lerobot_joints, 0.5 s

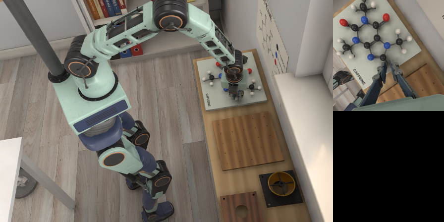R joints 35 56 13 102 3 20 -78, 510 -154 46, 15 16 -98, 75 -66 1, 16. Torso joints 422. Base. Camera 30 -906 1260, 13 57 -81, 88 -44 -16
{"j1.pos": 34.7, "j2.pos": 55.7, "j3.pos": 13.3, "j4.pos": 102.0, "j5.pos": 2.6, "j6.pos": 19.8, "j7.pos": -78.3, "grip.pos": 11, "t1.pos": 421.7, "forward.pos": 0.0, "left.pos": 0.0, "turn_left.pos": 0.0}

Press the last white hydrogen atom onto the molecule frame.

{"j1.pos": 34.6, "j2.pos": 55.9, "j3.pos": 13.1, "j4.pos": 101.8, "j5.pos": 2.5, "j6.pos": 20.2, "j7.pos": -78.2, "grip.pos": 0, "t1.pos": 420.6, "forward.pos": -0.1, "left.pos": -0.1, "turn_left.pos": 0.0}
